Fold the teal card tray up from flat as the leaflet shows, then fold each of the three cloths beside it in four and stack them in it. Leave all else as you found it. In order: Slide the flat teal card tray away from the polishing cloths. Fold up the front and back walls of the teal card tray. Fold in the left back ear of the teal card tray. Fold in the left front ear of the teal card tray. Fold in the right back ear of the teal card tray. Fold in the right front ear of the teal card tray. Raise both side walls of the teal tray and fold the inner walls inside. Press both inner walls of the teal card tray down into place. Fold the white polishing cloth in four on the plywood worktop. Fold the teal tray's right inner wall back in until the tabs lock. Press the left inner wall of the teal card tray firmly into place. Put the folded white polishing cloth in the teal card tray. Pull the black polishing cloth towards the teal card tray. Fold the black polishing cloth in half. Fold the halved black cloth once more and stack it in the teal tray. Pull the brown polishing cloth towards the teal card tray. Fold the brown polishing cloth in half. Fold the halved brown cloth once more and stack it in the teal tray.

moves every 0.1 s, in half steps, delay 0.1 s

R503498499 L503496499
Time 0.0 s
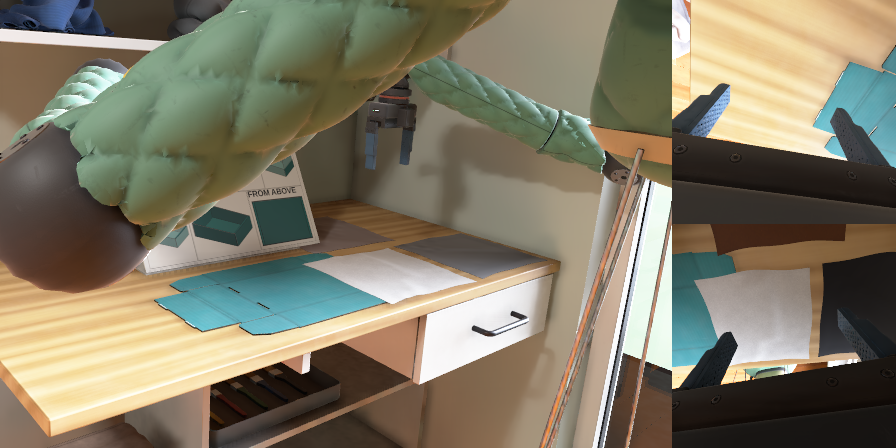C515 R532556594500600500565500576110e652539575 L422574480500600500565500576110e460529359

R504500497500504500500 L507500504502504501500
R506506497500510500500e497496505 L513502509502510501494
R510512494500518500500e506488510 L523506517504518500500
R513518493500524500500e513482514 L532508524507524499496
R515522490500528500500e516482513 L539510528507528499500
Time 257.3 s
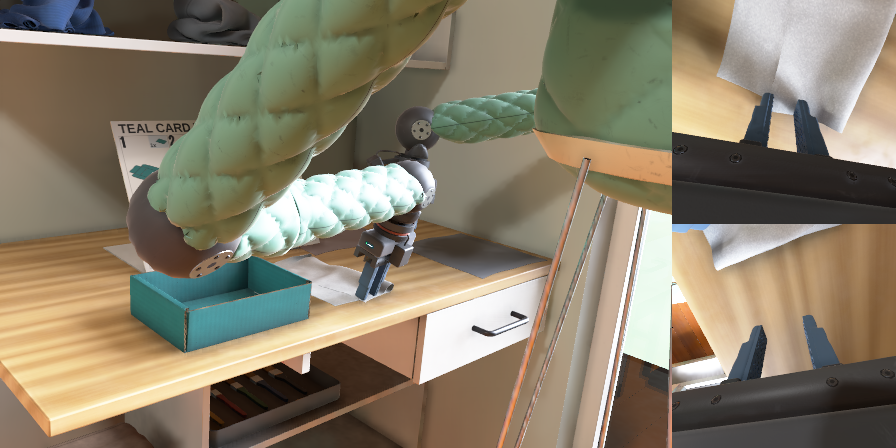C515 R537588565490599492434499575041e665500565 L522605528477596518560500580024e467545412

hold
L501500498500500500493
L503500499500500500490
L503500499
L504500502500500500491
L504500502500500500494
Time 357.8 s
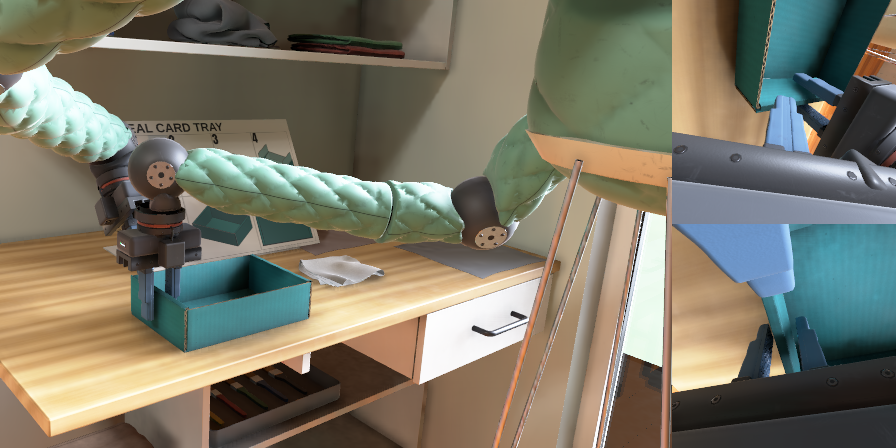C515 R443599477500600500574500567027e566557505 L434587489539581456555441441000e424501393

R505494503 L506496501
hold
hold
R503498499
R503498499500500500497
hold
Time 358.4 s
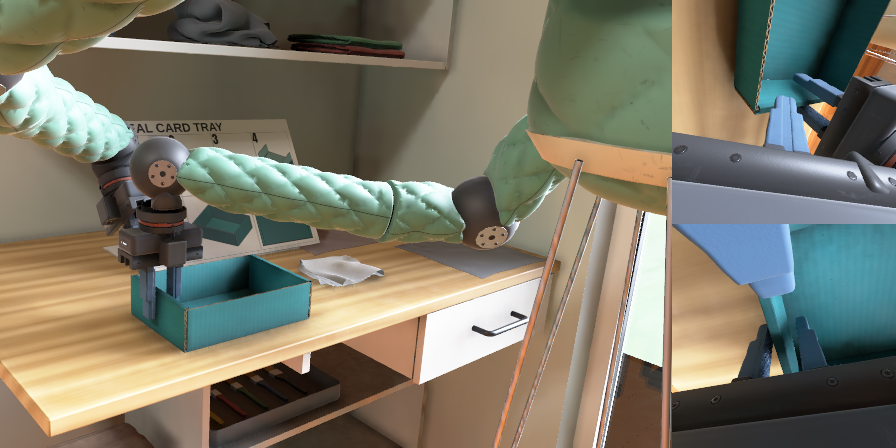C515 R443599477500600500574500567027e566557505 L435587489539581456555441441000e424501393

hold
R502496501500500500497
hold
R503496499500500500497
hold
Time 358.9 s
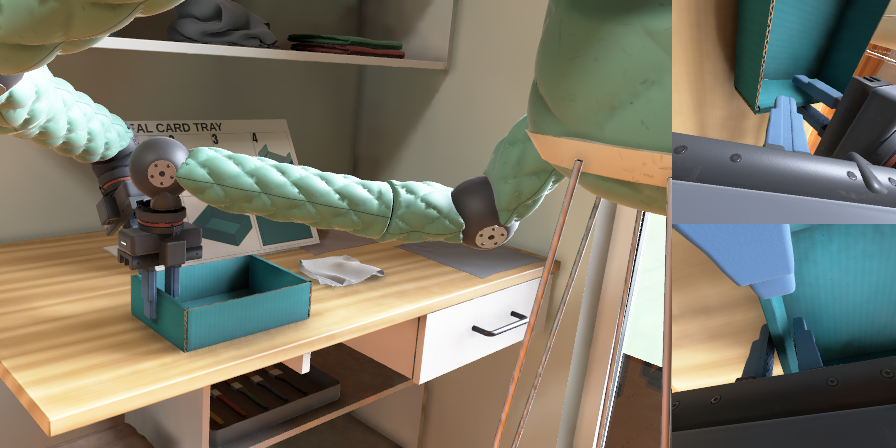C515 R443599477500600500574500567019e566557505 L435587489539581456555441441000e424501393

R503498499500500500497
hold
R502496501500500500497
hold
R503496499502500501497
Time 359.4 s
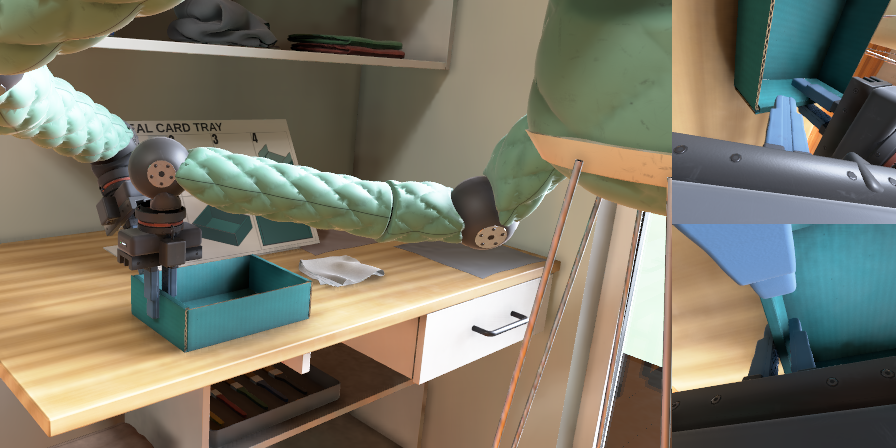C515 R443599477500600500574500567013e566557505 L435587489539581456555441441000e424501393

R503498499
R503498499499500502497
hold
hold
hold
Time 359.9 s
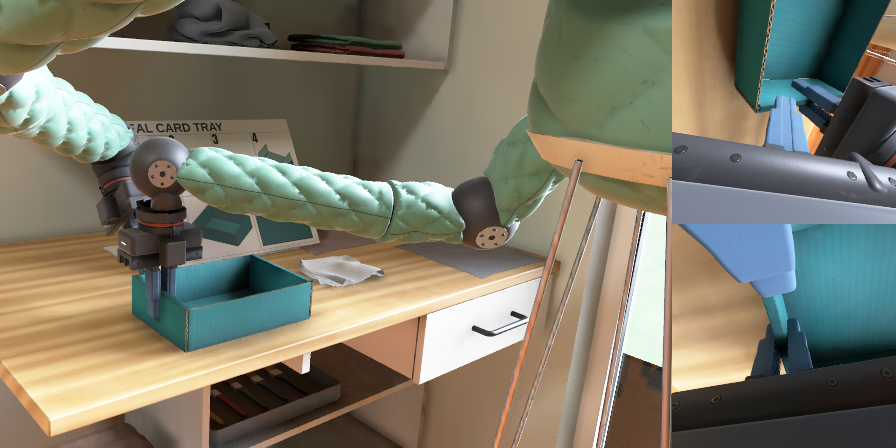C515 R443599477500600500574500567009e566557505 L435587489539581456555441441000e424501393

hold
hold
L504504502
L504508502
L503506499
L503504499
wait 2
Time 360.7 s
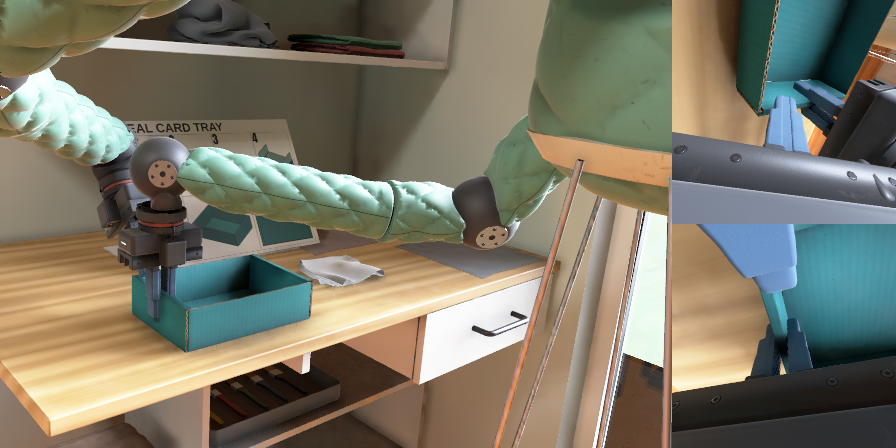C515 R443599477500600500574500567009e566557505 L435588489540581456555441441000e424501394

L503504499
L503506499
L503508499
hold
L503508499
hold
